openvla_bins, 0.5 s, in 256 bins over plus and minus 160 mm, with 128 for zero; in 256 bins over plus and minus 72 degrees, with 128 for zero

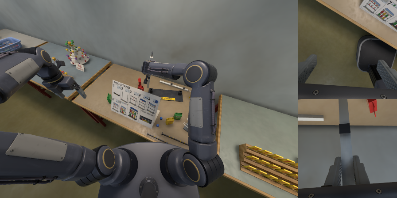R 8 -230 810, 6 -21 98, -98 -19 2, 19. L -410 -16 538, 0 58 81, 100 0 0, 110. Base. Head 0 54. Camera 830, 0 -58 -81

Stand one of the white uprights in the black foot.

136 131 143 130 132 121 0 128 128 128 128 128 128 255 128 128 128 128 128
